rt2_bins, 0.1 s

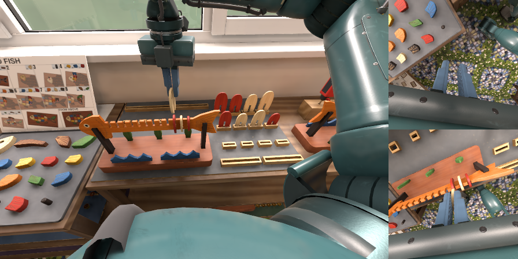R 432 -118 982, -1 0 -100, -49 -87 0, 5. L 343 311 990, 1 1 -100, -92 -39 -1, 17. Base. Head -24 45. Camera 104 -33 1173, 65 -29 -71, -41 -91 0

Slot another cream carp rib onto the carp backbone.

0 129 131 123 127 129 137 243 128 128 128 128 128 128 216 128 128 128 128 128
